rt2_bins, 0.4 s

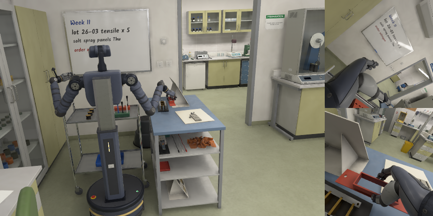R 367 -620 978, 36 -3 -93, -7 -100 0, 42, tips 15 17 124, 24 74 126, 6 74 126, -11 43 56, -22 42 51. L 508 326 1280, 36 -93 8, -93 -35 4, 96, tips 15 12 123, 21 -106 124, 4 -106 125, -13 -107 122, -28 -104 102. Base. Camera -1978 -177 1661, 94 -14 -31, -16 -99 -4

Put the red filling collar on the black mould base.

0 197 165 125 128 128 123 181 128 128 128 128 128 128 128 128 128 128 128 128 128 128 128 128 128 128 128 128 128 0 128 128 128 128 128 128 128 128 128 128 128 128 128 128 128 128 128 128
